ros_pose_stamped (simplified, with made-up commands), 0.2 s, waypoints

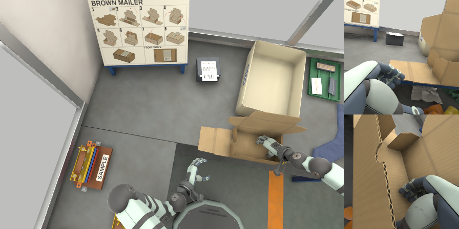R 548 -94 834, 1 0 -100, 75 66 1, 60, tips 11 4 104, 17 76 105, 3 77 105, -10 77 102. L 404 167 861, 37 -77 -52, -92 -37 -10, 58, tips 12 -4 105, 17 -75 106, 3 -75 106, -11 -75 102. Base. Camera 304 302 1827, 32 6 -94, 17 -98 0
right_pose: {position: {x: 0.5478, y: -0.0945, z: 0.8345}, orientation: {x: 0.413, y: 0.911, z: 0.001, w: 0.005}}
right_gripper: {position: 0.0595}
right_thumb: {thumb_x: 0.0108, thumb_y: 0.0042, thumb_z: 0.1042}
right_index: {index_x: 0.0171, index_y: 0.0756, index_z: 0.1053}
right_middle: {middle_x: 0.0026, middle_y: 0.0770, middle_z: 0.1048}
right_ring: {ring_x: -0.0104, ring_y: 0.0765, ring_z: 0.1021}
left_pose: {position: {x: 0.4038, y: 0.1667, z: 0.8614}, orientation: {x: 0.708, y: -0.507, z: 0.430, w: 0.239}}
left_gripper: {position: 0.0580}
left_thumb: {thumb_x: 0.0125, thumb_y: -0.0042, thumb_z: 0.1047}
left_index: {index_x: 0.0174, index_y: -0.0747, index_z: 0.1055}
left_middle: {middle_x: 0.0032, middle_y: -0.0748, middle_z: 0.1056}
left_ring: {ring_x: -0.0106, ring_y: -0.0752, ring_z: 0.1020}
base: {forward: 0.0000, left: 0.0000, turn_left: 0.000}

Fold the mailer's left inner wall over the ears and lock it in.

right_pose: {position: {x: 0.5400, y: -0.0941, z: 0.8294}, orientation: {x: 0.404, y: 0.915, z: -0.002, w: 0.001}}
right_gripper: {position: 0.0611}
right_thumb: {thumb_x: 0.0129, thumb_y: 0.0025, thumb_z: 0.1043}
right_index: {index_x: 0.0176, index_y: 0.0755, index_z: 0.1053}
right_middle: {middle_x: 0.0032, middle_y: 0.0752, middle_z: 0.1053}
right_ring: {ring_x: -0.0103, ring_y: 0.0761, ring_z: 0.1024}
left_pose: {position: {x: 0.4035, y: 0.1666, z: 0.8616}, orientation: {x: 0.707, y: -0.507, z: 0.430, w: 0.240}}
left_gripper: {position: 0.0583}
left_thumb: {thumb_x: 0.0126, thumb_y: -0.0043, thumb_z: 0.1046}
left_index: {index_x: 0.0174, index_y: -0.0749, index_z: 0.1055}
left_middle: {middle_x: 0.0033, middle_y: -0.0750, middle_z: 0.1056}
left_ring: {ring_x: -0.0106, ring_y: -0.0754, ring_z: 0.1020}
base: {forward: -0.0001, left: 0.0001, turn_left: 0.000}
